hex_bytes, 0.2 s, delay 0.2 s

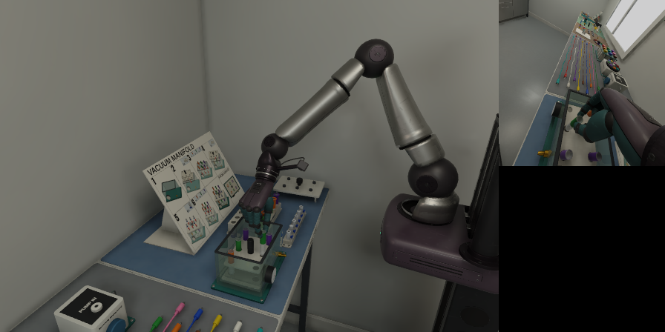R 29 503 737, 8 99 -13, -60 -5 -80, 3, tips 15 34 124, 16 59 126, 6 45 62, -10 43 56, -22 42 51. Base. Camera 643, 0 39 92, 100 1 0

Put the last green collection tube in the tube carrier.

7EF7FA87D800800800FFF800800800800800800800800800800800800800800800800800800
